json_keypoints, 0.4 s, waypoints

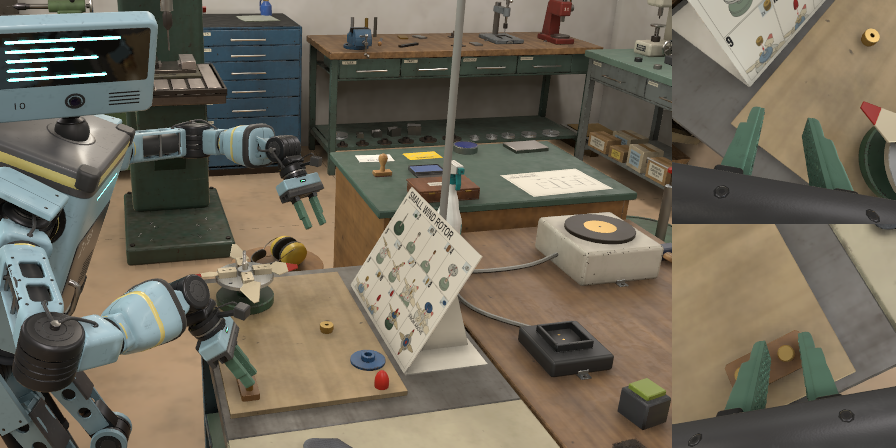R 477 -290 59, 56 -1 -83, -2 -100 0, 26. L 598 247 166, 41 -48 -77, -76 -64 0, 35. Base. Camera 610 -1607 933, 2 92 -38, 100 -1 3
{"right": {"points": [409.7, -288.8, 157.8, 477.6, -266.8, 58.7, 476.7, -312.9, 58.6]}, "left": {"points": [548.9, 304.9, 259.2, 576.8, 229.1, 166.2, 618.9, 264.6, 166.2]}, "base": [0.0, 0.0, 0.000]}

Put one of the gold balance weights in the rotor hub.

{"right": {"points": [409.3, -288.6, 143.8, 477.3, -266.8, 44.7, 476.5, -312.3, 44.6]}, "left": {"points": [548.8, 304.9, 259.3, 576.7, 229.1, 166.4, 618.8, 264.6, 166.4]}}
